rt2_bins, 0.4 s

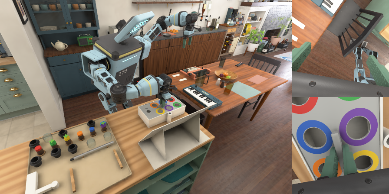R 513 -80 87, 0 0 -100, 91 -42 0, 11. L 425 440 389, 0 0 -100, 0 -100 0, 110. Base. Camera 899 -831 756, -47 66 -58, 81 59 1

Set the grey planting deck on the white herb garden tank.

0 128 128 128 127 127 128 136 128 128 128 128 128 128 0 128 128 128
